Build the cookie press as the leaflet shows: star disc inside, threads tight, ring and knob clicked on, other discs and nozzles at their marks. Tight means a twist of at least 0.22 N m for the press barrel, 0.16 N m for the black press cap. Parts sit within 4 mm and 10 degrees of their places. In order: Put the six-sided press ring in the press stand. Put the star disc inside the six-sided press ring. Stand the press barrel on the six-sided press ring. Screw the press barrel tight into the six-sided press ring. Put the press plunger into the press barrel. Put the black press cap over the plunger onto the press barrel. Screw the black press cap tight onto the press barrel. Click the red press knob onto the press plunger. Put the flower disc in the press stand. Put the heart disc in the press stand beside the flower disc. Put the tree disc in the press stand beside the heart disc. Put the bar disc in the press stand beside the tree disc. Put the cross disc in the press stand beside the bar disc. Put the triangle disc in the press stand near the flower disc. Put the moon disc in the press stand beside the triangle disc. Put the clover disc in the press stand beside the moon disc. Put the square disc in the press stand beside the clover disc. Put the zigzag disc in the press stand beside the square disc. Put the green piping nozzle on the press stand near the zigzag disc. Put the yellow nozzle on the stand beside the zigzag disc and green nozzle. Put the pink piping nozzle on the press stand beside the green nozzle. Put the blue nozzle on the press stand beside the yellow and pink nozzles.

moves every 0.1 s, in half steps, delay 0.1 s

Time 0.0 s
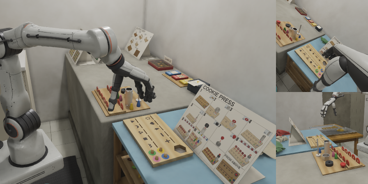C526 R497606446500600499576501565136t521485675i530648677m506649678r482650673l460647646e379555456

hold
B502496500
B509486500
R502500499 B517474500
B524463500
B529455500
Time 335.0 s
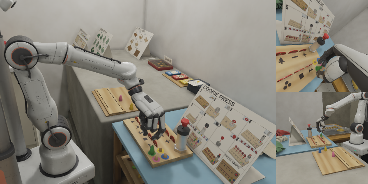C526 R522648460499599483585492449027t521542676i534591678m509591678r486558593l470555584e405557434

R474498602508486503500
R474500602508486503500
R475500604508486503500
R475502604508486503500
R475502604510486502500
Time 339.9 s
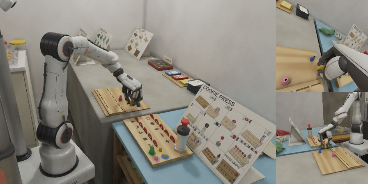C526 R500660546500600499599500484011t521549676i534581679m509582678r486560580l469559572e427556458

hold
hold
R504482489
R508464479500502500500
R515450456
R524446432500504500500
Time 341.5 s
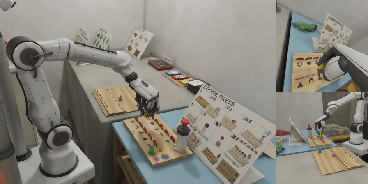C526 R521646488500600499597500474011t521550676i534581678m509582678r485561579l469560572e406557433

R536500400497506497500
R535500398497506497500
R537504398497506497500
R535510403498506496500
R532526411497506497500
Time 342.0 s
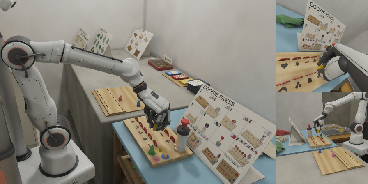C526 R531647461500600499595500469011t521550676i534581678m509582678r485561579l469560572e401557438

R527540424497506497500
R517546451
R507538477
R503522492
hold
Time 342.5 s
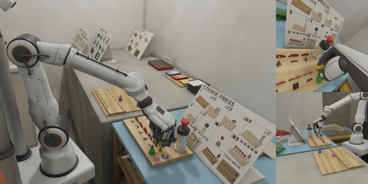C526 R535656449501600499594499467011t521550676i534581678m509582678r485561579l469560572e406556441

hold
hold
hold
hold
hold
R499500503
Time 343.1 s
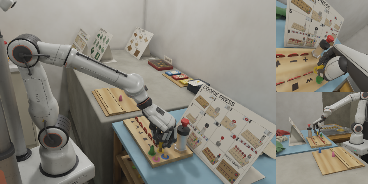C526 R535656449501600498594498467011t521550676i534581678m509582678r485561579l469560572e406556441

hold
hold
hold
R499506498497500497500
R497512499495500494500
R498518501
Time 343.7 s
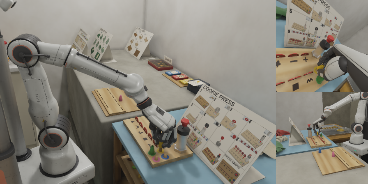C526 R535657449503600496594496467011t521550676i534581678m509582678r485561579l469560572e405556441

R498522501
R500520500
R500514500
R499508498
R499504498
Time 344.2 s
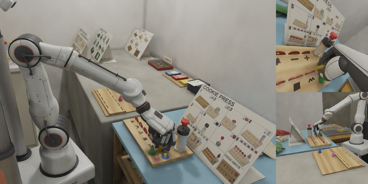C526 R535662449504600496594495467011t521550676i534581678m509582678r485561579l469560572e407556441

hold
hold
R500500500t502512497i499493498m500494498
Rt500501500i500499500m500499500
Rt500499500i500501500m500501500
R500500500t500499500i499502500m500502500
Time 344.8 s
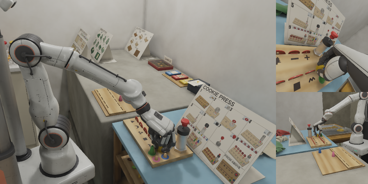C526 R535662449504600496594495467014t521548677i534582679m509583678r485561579l469560572e407556441

Rt500499499i499502499m500502499
Rt500498500i500503500m500503500
Rt500493500i500509500m500507500r500498505l501498504
R500496500t501494500i500507500m500506500l500498504
R500490500t501497500m500503500r500497509l501497508
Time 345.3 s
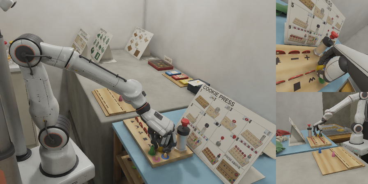C526 R535662449504600496594495467027t521542676i534590678m509590678r486559583l469558575e407556441

R498480501r500499506l500499505
R496468506500498500500r500500505l501500504
R492456517500494500500i500499500r500500503l501500502
R481448541500484500500r500500503l501500502
R471450568500474500500r500500503l500500502
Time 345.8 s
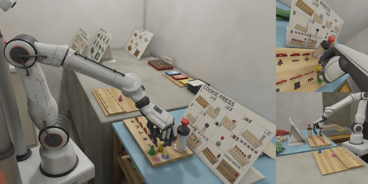C526 R533653454505600496596494472027t521542676i534591678m509591678r486558591l469556582e401557439

R465464582499468503500r500499502l500500502
R462482585500464504500
R465494586502462504500r500499501l501499501
R465500586503462503500l501499501
R463502587503462503500
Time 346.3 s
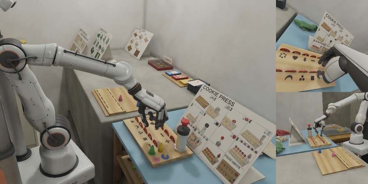C526 R523648476505600496600495505027t521542676i534590678m509591678r486557594l470556584e395559433

R462502585502462504500
R464500585502460504500
R465498586504462505500
R465500586504462505500
R464502585503462503500
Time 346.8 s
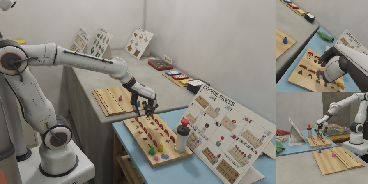C526 R513648500504600497592497540027t521542676i534590678m509591678r486557594l470555585e398559429

R464502585503462503500
R462500585503462503500
R463500587504462505500
R464500585504462505500
R464500585503462503500
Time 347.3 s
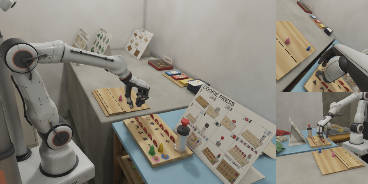C526 R503648523503600498572499570027t521542676i534590678m509591678r486557594l470555585e406557431

R464500585503464503500
R464500585502462505500
R464502585502462505500
R466502584503464503500
R464500585503464503500
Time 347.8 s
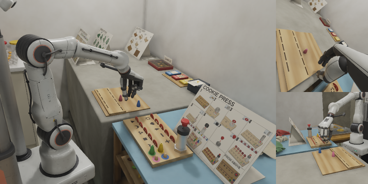C526 R493648546502600498543501590027t521542676i534590678m509591678r486557594l470555585e417555440

R464500585504462505500
R464506585504462505500
R466524584503466503500
R469540576503472503500
R477546552503482503500
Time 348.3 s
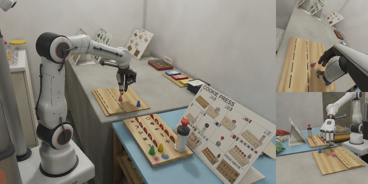C526 R483653569501600498512502599027t521542676i534590678m509591678r486557594l470555585e429556455

R488538527503490501500
R495522509
hold
hold
hold
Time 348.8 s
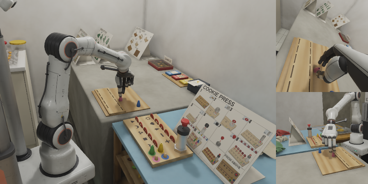C526 R482658573500600499507501600027t521542676i534590678m509591678r486557594l470555585e431557459

hold
hold
hold
R498498496
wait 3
R499516498t500504500i500494500m500495500
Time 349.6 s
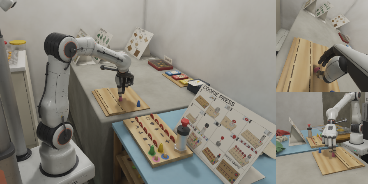C526 R482658572500600499508501600027t521542676i534590678m509591678r486557594l470555585e431557459

R498536496503500501500
R498542496t500504500i500494499m500495500
R500534496t500504500i500494499m500495500
R499520498i500495500m500495500
R501506497t499500500i500499500m500499500
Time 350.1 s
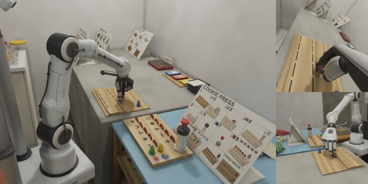C526 R481667572500600500507500600015t522547677i534582678m509584678r486557594l470555585e432557461

Rt500508498i499498499m500497498r500501498l500500499
Rt501518494i498494497m499493496r500500496l501500496
R499502498t503525491i498490496m499489495r500500496l501501496
Rt502523492r500500496l501501496
Ri498490496r500500496l501501496
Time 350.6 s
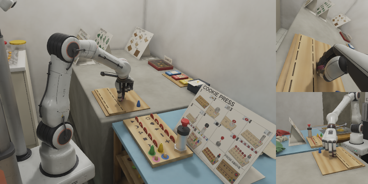C526 R482667572500600500508500600011t522549676i534581677m508583677r486557590l470556581e432557461

Rm500489495r500501496
Rr500501496l500501497
R498498496r500501496l500501497
R498486496
R499474498r500501496l500501497
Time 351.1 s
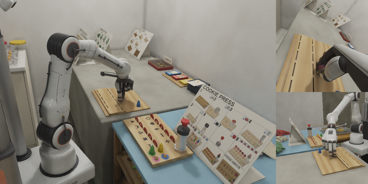C526 R481667572500600500508500600011t522549676i533581677m509583677r486558584l470558575e432557461

R499464498
R501466497
R501478497r499502498l500501499
hold
R499498498
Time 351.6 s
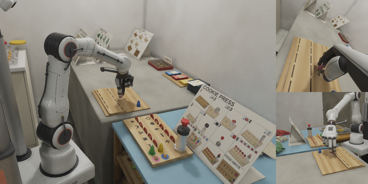C526 R481660572500600500508500600011t522549676i533581677m509583677r486559580l469559573e431557459

hold
hold
R503482492500502500500
R509464481500504500500
R520450458500508500500
R532448435500514500500
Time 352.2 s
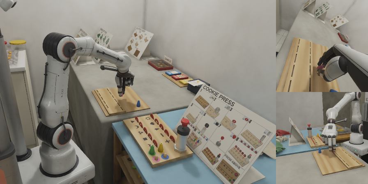C526 R483655570500600500510500600011t522549676i533581677m509583677r486560580l469559572e428556454

R539452421500518500500
R543466410497520499500
R546482407497524499500
R547494406497526499500
R548498403497524499500
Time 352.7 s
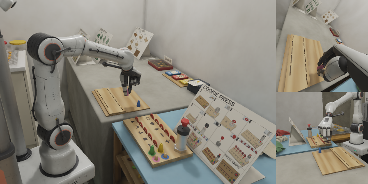C526 R494646547500600501529499596011t522549676i533581677m509583677r486560580l469559572e418555441

R547500404497524499500
R547500404497526499500
R544500403497526499500
R543500401497526499500
R540500400495526498500
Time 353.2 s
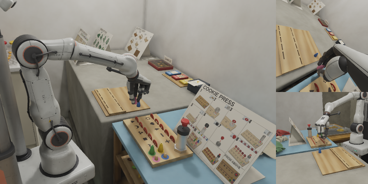C526 R507646521501600502551498586011t522549676i533581677m509583677r486560580l469559572e408556436

R539500401495526498500
R536502400497526499500
R534502397497526499500
R532502396495528498500
R528500397495528498500
